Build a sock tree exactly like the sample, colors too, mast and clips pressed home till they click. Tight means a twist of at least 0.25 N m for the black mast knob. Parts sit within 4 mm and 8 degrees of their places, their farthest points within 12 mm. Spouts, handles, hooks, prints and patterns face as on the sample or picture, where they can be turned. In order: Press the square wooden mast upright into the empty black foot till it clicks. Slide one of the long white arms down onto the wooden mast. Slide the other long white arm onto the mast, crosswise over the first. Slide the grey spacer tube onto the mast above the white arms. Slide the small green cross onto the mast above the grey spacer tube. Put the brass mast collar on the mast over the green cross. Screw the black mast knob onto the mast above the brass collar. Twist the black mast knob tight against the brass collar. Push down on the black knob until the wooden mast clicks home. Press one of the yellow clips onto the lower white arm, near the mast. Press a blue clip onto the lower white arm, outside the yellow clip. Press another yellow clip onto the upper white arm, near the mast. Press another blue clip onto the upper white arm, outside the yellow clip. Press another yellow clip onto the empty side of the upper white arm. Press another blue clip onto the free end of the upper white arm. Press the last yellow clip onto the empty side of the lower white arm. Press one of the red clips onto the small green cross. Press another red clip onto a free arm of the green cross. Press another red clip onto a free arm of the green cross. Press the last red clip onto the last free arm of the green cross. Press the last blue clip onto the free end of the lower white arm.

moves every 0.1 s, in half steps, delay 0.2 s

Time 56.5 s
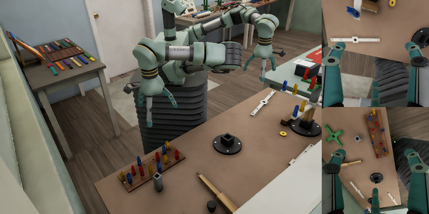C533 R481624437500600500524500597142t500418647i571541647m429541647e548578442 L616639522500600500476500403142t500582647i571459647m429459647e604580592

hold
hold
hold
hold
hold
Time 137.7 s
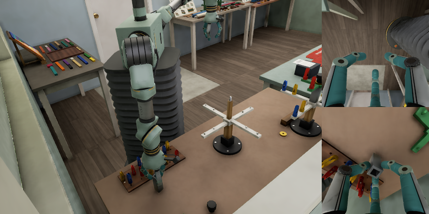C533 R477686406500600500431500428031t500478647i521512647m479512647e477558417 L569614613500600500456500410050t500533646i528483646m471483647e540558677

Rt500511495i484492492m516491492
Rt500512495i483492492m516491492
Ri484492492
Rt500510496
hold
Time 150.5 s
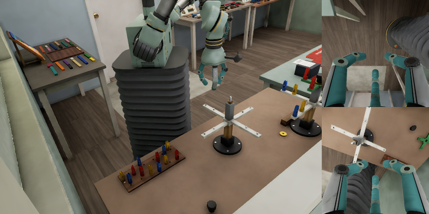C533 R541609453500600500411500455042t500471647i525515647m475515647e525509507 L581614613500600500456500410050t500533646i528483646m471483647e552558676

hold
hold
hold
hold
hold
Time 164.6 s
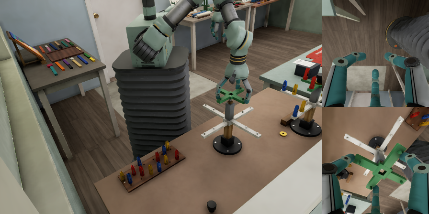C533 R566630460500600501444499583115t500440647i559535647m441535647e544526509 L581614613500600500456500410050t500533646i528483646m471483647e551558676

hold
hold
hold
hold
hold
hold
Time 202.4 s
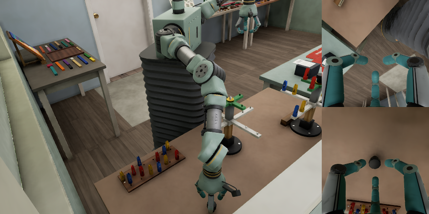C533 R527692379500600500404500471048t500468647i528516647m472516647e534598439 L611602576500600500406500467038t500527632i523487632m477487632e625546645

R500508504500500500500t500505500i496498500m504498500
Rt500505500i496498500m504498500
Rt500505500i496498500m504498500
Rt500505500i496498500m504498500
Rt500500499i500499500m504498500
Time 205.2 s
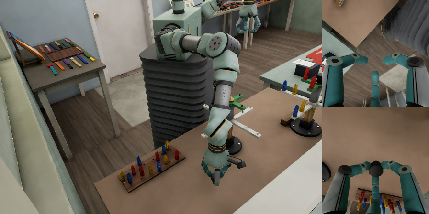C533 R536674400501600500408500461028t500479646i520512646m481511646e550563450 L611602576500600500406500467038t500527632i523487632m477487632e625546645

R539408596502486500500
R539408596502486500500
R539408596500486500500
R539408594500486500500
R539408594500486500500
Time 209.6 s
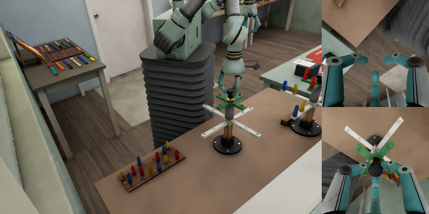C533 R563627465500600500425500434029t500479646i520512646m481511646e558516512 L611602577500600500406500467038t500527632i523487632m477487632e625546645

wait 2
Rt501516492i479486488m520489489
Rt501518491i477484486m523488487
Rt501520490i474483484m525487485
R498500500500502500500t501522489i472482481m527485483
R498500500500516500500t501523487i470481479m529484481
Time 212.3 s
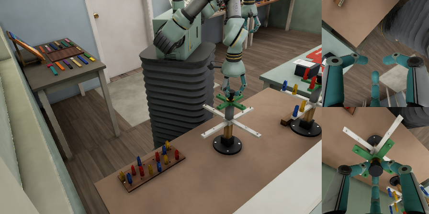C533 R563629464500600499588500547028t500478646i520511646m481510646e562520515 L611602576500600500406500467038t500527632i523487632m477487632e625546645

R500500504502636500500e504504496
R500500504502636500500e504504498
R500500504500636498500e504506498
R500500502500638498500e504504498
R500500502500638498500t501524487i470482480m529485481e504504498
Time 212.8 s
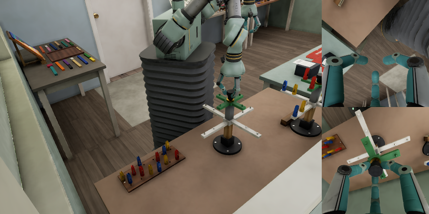C533 R563629464499600500591501459028t500479646i520511646m481510646e562520514 L611602576500600500406500467038t500527632i523487632m477487632e625546645

R500500502500638498500e506506499
R502500502500630500500e504504498
R502500502500592500500
hold
hold
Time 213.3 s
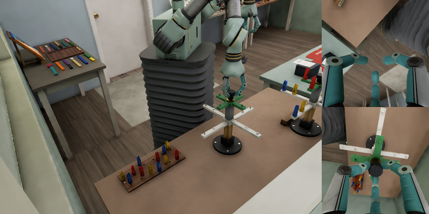C533 R563629465500600500515500401028t500479646i520511646m481511646e562520515 L611602577500600500406500467038t500527632i523487632m477487632e625546645

hold
hold
R498498500500500500500
hold
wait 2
R498498500
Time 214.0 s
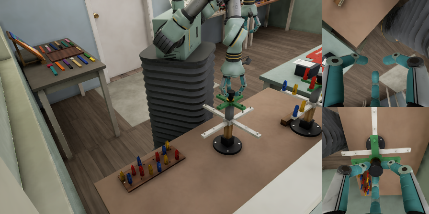C533 R563629465499600500502500400028t500479646i520511646m481511646e563520515 L611602577500600500406500467038t500527632i523487632m477487632e625546645

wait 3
R500500500500496500500t501517492i477487487m521488488
R500500500500490500500t500505498i493496497m507496497
R500500502500476498500t500499500i501500500m499500500e502504496
R500500500500460498500t500498500i502501500m499501500
R500502500500428500500t500497500i503501500m499502500
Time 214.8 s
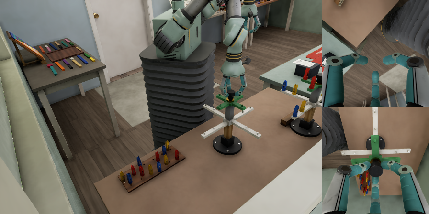C533 R563629465499600500506500400030t500478646i520512646m480511646e563520515 L611602577500600500406500467038t500527632i523487632m477487632e625546645

R498500500500398500500t500496500i504501500m498503500e481486478
R498498500500376500500t500491500i508504500m493506499e486490481
R496498500500368500500t500491501m492506500e495496491
R496498500500366500500m494504500e502502496
R496498500500366500500m498501501e506506497
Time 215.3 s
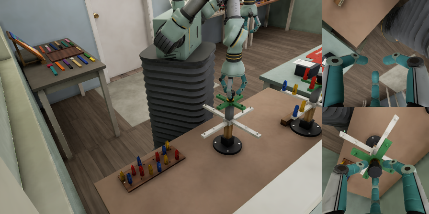C533 R563629465500600500572500430047t500469646i527516646m472516646e559517512 L611602576500600500406500467038t500527632i523487632m477487632e625546645

R498498500500366500500t500499500e506506499
R498498500500366500500e506506499
R498498498500364500500e504506500
R498498498500364500500e504504500
R496498498500366500500e504504500
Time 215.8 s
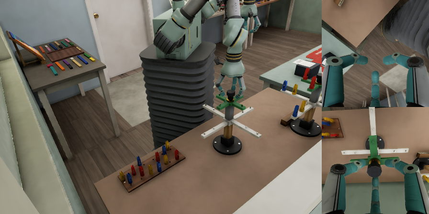C533 R563629465500600500597500522053t500466647i530517646m470517647e559518512 L611602577500600500406500467038t500527632i523487632m477487632e625546645

R496498500500366500500e506504499
R496498500500366500500e506504499
R498500500500366500500e506504499
R498500500500366500500e504504500
R498500500500366500500e504504500
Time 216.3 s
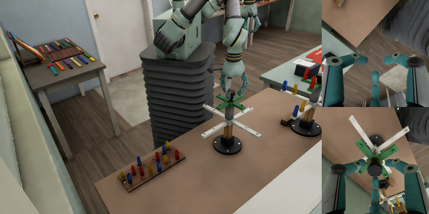C533 R563629465500600500543500590053t500466647i530517646m470517647e559518511 L611602577500600500406500467038t500527632i523487632m477487632e625546645

R498498500500366500500e504504500
R498496500500366500500e504504500
R496498500500364500500e504504500
R496498500500364500500e504504500
R496498500500366498500e506504499
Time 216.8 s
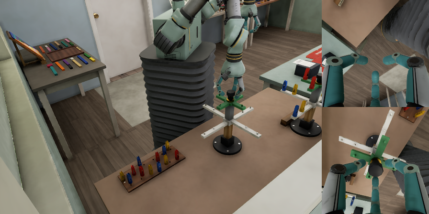C533 R563629465499600500440500580053t500466647i530517646m470517647e559518511 L611602577500600500406500467038t500527632i523487632m477487632e625546645

R498498500500366498500e506504499
R498498500500366500500e506504499
R496500500500366500500e504504498
R496498498500366500500e504504498
R496498498500366500500e504504498
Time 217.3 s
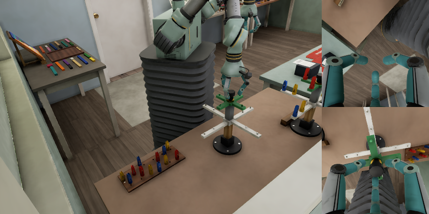C533 R563629465500600500400500502053t500466647i530517646m470517647e559518512 L611602577500600500406500467038t500527632i523487632m477487632e625546645

R498498498500366500500e504504500
R498498500500372500500e504504500
R498498500500410500500
R498498500500452500500
hold
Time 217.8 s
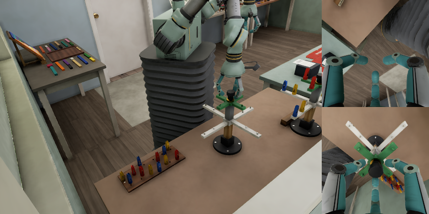C533 R563629465500600500442500419053t500466647i530517646m470517647e559518512 L611602577500600500406500467038t500527632i523487632m477487632e625546645

hold
hold
R496496500500504500500t500504500i497498501m504498500
R494496501500510500500t500505500m505497500
R494496501500522500500t500505500i496498500m505497500e517514510
R494496501500540500500t500505500i495497500m505497500
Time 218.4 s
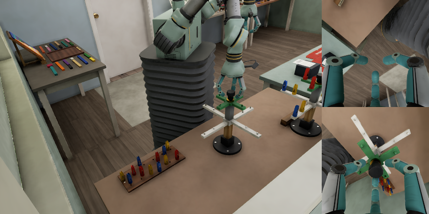C533 R563629465500600500452500412051t500467647i529517646m471517647e559517511 L611602577500600500406500467038t500527632i523487632m477487632e625546645

R496498498500572500500t500505500i495497500m505497500e524520515
R496498498500602498500t500505500i496497500m505497500e519518512
R498498500500624498500t500505500i495497500m505497500e510510503
R496498500500632500500t500505500i495497500m505497500e506506501
R496498500500634500500t500501499i498499499m502499499e504504498
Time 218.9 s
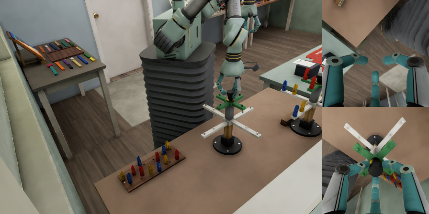C533 R563629465500600500417500444034t500476647i523513647m479512647e562520514 L611602577500600500406500467038t500527632i523487632m477487632e625546645

R496500500500634500500t500510495i486493493m513492493e504504498
R496500500500634500500t500520490i474487485m524486485e506506499
R496500500500634500500t500526487i468484479m530482479e504504498
R496498498500636500500t500525487e502504498
R496498500500636500500e504504500
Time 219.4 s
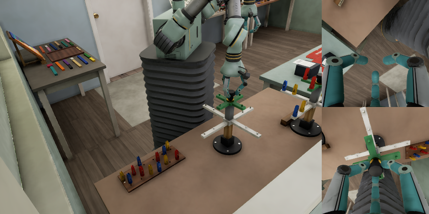C533 R563629465500600500404500529029t500477646i521511646m482511646e562520514 L611602577500600500406500467038t500527632i523487632m477487632e625546645

R496498500500636500500e506506501
R496498500500634500500e506506501
R494498501500634500500e504504500
R494498501500634500500e504504500
R494498503500634500500e504504498
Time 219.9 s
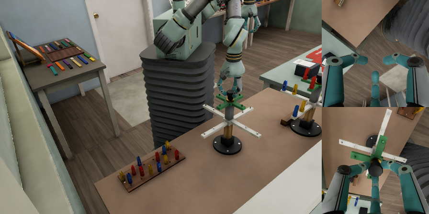C533 R563629464500600500473500596028t500478646i520511646m482510646e562520514 L611602577500600500406500467038t500527632i523487632m477487632e625546645

R494498503500634500500e504504498
R494498503500634500500e506504499
R494498503500636500500e506506499
R496498502500636500500e504504498
R496498502500636500500e504504498
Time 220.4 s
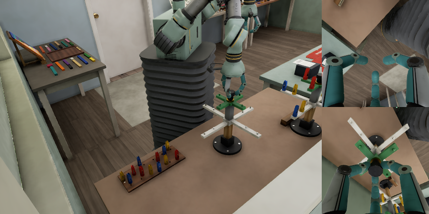C533 R563629464500600500565500576028t500478646i520511646m481510646e562520514 L611602576500600500406500467038t500527632i523487632m477487632e625546645

R496498502500634498500e506506499
R496498502500634498500e506506499
R496498502500634498500e506506499
R498498502502634500500e506506499
R498498502502636500500e504504498
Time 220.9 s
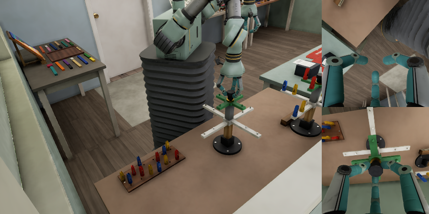C533 R563629464500600499599500486028t500478646i520511646m481510646e562520514 L611602576500600500406500467038t500527632i523487632m477487632e625546645

R498498502502636500500e502504498
R498498502500636500500e502502500
R498498502500626500500e506506501
R498498502500590500500
hold
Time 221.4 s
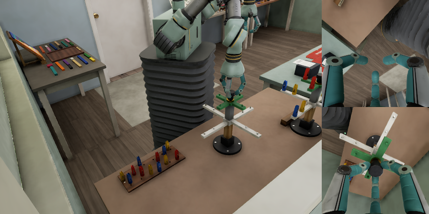C533 R563629464500600500541500409028t500478646i520511646m482511646e562520514 L611602576500600500406500467038t500527632i523487632m477487632e625546645

hold
hold
hold
R498498500500496498500t500512495i484491492m516491492
R498498500500490500500t500501500i499500500m501500500
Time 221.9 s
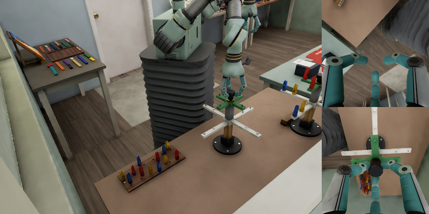C533 R563629465500600500503500400028t500478646i520511646m482511646e563521515 L611602576500600500406500467038t500527632i523487632m477487632e625546645

R498498500500478500500t500499500i501501500m499501500
R498498500500460500500t500497500i502501500m498501500e500500496
R498498500500428500500t500496500i503501500m498501500
R496498500500398500500t500492500i507503500m493505500
R496498500500376500500t500491500i507504500m491506499e479484476
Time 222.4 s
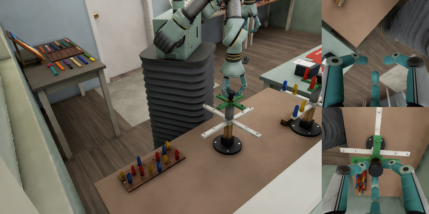C533 R563629465500600500518500402034t500476646i522514646m478512647e562520514 L611602577500600500406500467038t500527632i523487632m477487632e625546645

R496498500500368500500m493505500e490492485
R496498500500366500500e504502496
R498498500500366500500m499501500e504504498
R498498500500366500500e504506500
R498500500500366500500e504506500
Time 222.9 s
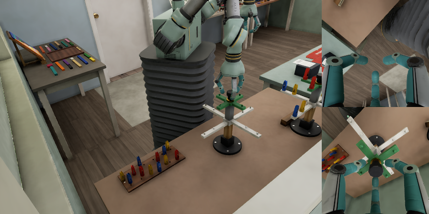C533 R563629465500600500589500455052t500466646i529517646m470517647e559517511 L611602577500600500406500467038t500527632i523487632m477487632e625546645

R498498500500366500500e506506499
R498498500500366500500e506506499
R496498498500366500500e506504499
R496498498500366500500e506506497
R496498500500366500500e504506500
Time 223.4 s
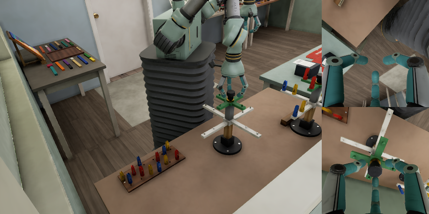C533 R563629465500600500581500558053t500466646i530517646m470518646e559517511 L611602577500600500406500467038t500527632i523487632m477487632e625546645

R498498500500366500500e504504500
R498498500500366500500e504504500
R498498500500364500500e506504499
R498498500500364500500e506504499
R498498500500366500500e506504499
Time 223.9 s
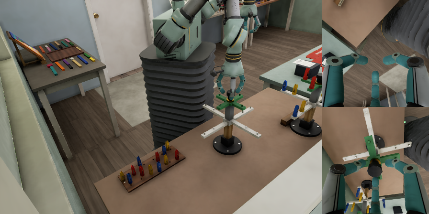C533 R563629465500600500495500600053t500466646i530517646m470518646e559517511 L611602577500600500406500467038t500527632i523487632m477487632e625546645

R498498500500366500500e504504500
R496498500500366500500e504504500
R496500500500366500500e504504500
R496498498500366500500e504504500
R498498498500366500500e504504500
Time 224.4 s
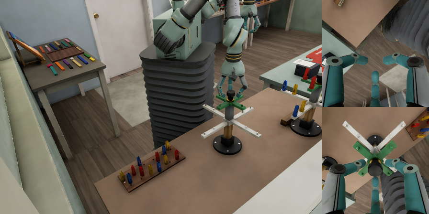C533 R563629465500600500419500558053t500466646i530517646m470518646e559517511 L611602577500600500406500467038t500527632i523487632m477487632e625546645

R498498500500366500500e504504500
R498498500500366500500e504504500
R496498500500366500500e504504498
R496498500500366500500e504504498
R496498500502372500500e504504498
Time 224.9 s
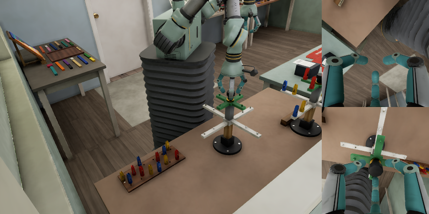C533 R563629465500600500407499464053t500466646i530517646m470518646e559517511 L611602577500600500406500467038t500527632i523487632m477487632e625546645

R498498500502410500500
R498498498500452500500e506506497
hold
hold
hold
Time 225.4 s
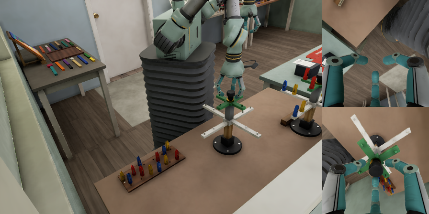C533 R563629464500600500453499412053t500466646i530517646m470518646e559517511 L611602577500600500406500467038t500527632i523487632m477487632e625546645

R496500502500504500500t500503500i497498500m503498500
R496500502500510500500t500504500i496497500m504498500
R496500500500522500500
R496500500500540498500t500504500i496498500m504498500
R496500500500572498500t500504500i496498500m504498500e526522515
R498498500500602498500i496498500m503498500e519518512
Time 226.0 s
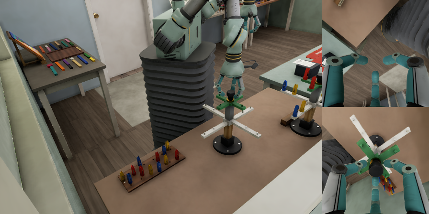C533 R563629465499600500446499416045t500470646i526515646m473516646e560518512 L611602577500600500406500467038t500527632i523487632m477487632e625546645

R498498500500624500500t500504500i496498500m503498500e515514508
R498498500502632500500t500504500i496498500m503498500e506508501
R496498500500634500500i500500499m503498500e506508499
R496498500500634500500i501500500m504498501e506506499
R496498500500634500500t500499500m504498500e504502498
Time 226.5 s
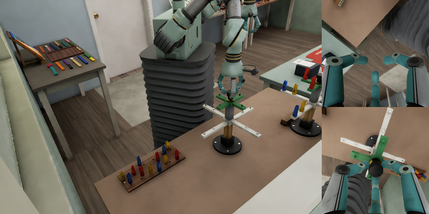C533 R563630465500600500405500470035t500475646i522513647m478513646e563520514 L611602577500600500406500467038t500527632i523487632m477487632e625546645

R496500500500634500500m504497500e504504498
R496500498500634500500m505497500e504506498
R496498498500634500500t500507498i493496497m506496497e504506500
R498498498500636500500t500517493i481489490m517489489e504504500
R498498498500636500500t500526487i471484482m527482480e506504499
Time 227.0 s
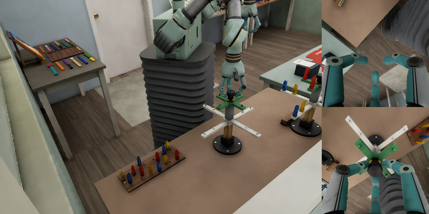C533 R563630465500600500423500564034t500473647i523513647m482511647e563520514 L611602577500600500406500467038t500527632i523487632m477487632e625546645

R496498498500636500500t500527486i472484482m529480478e506504499
R496498498500634500500t500521491i479488489m522484486e506504499
R494498499500634500500t500520491i481488489m521484486e502502498
R494498499500634500500t500522490i478486487m524482483e504504498
R494498501500634500500t500524488i475484484m526480480e504504500
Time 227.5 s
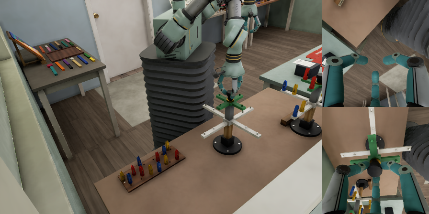C533 R563630465500600500522500598028t500476646i519511645m483512646e563521514 L612602577500600500406500467038t500527632i523487632m477487632e625546645

R494498501500634500500t500525487i474483483m528479479e504502500
R492498501500634500500e504504500
R492498501500636500500e504504500
R492498503500636500500e506506499
R492498503500634500500e504504500
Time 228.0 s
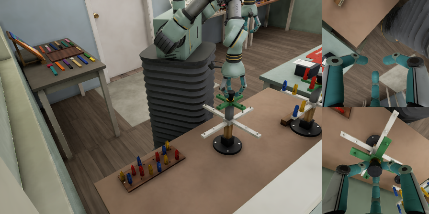C533 R563630464500600500590500544028t500476646i519511645m483512646e563520514 L612602577500600500406500467038t500527632i523487632m477487632e625546645

R492498503502634500500m527478478e506504499
R492498505502634500500e504504498
R494498505502636500500e502504498
R494498505500634500500e504504500
R494498505500634500500e506506501
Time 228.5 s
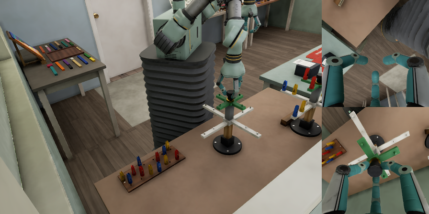C533 R563630464500600500580500440028t500476646i519511645m483512646e563520514 L611602576500600500406500467038t500527632i523487632m477487632e625546645

R495498507500628500500e504504500
R497498506502590500500
R497498506502548500500i475482483m526477478e500502496
hold
hold
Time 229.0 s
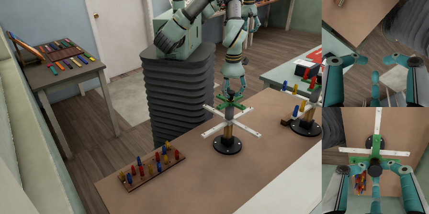C533 R563630464500600499506499400028t500476646i519511645m483512646e563521514 L611602576500600500406500467038t500527632i523487632m477487632e625546645

hold
R498498502500500500500
hold
hold
Ri476483484m526477479
R498498500500500500500
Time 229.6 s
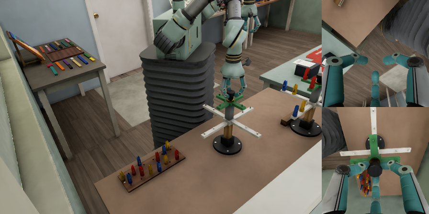C533 R563630464500600499502499400028t500476646i519511645m483511646e562520514 L611602576500600500406500467038t500527632i523487632m477487632e625546645

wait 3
R498498502t500524488i477484485m526478479
R496498504500494500500t500512495i488492494m513489492
R497498506500488500500t500499500i500500501m500500501e507506505
R497498506502476500500t500498500i501501500m499501500e507506505
R497498506502460500500t500497500i503500500m498501500
R496498504500428500500t500496500i503500499m498501499
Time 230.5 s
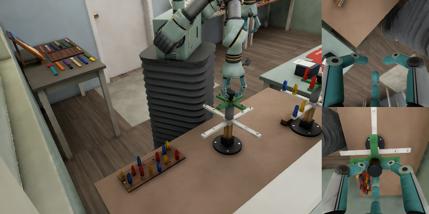C533 R563630464500600499505499400030t500475646i519512645m482512647e562520514 L611602576500600500406500467038t500527632i523487632m477487632e625546645

R498498502500396500500t500492500i508502500m490505499e477482476
R498498500500376500500t500494500i509504500m489505499e484488480
R498498498500368500500i507504501e497496488
R498498498500366500500i503502501m496501501e504502496
R498498500500366500500t500499501e506504499
